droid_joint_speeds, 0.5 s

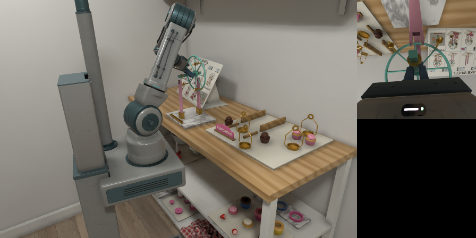R joints -14 30 63 109 -82 65 107, 429 424 1116, 70 10 -70, -14 99 -1, 12. Torso joints 548. Base. Camera -108 -881 1464, 30 87 -39, 94 -35 -5

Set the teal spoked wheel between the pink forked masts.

[-0.06, 0.04, -0.03, -0.02, -0.03, 0.03, 0.06, 1.00, 0.000, 0.000, 0.000, 0.000]
